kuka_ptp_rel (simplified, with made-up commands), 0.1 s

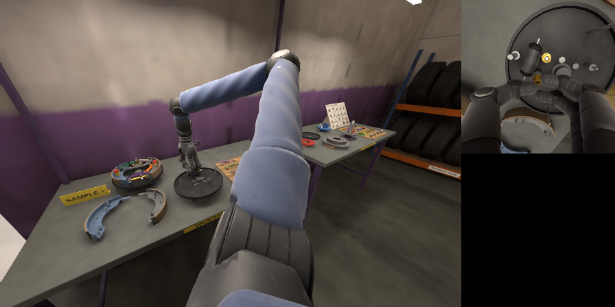R joints 13 119 -25 114 -68 21 -46, 465 -732 106, 1 0 -100, -90 43 0, 2, tips 0 -14 159, 15 13 160, -15 7 159. Torso joints 599. Base. Head -76 27. Camera 75 -98 577, 22 -86 -46, -97 -24 0

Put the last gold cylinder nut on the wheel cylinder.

PTP_REL {A1 0.02, A2 -0.10, A3 -0.18, A4 0.00, A5 0.10, A6 -0.16, A7 -0.02}
GRIP(0.0)
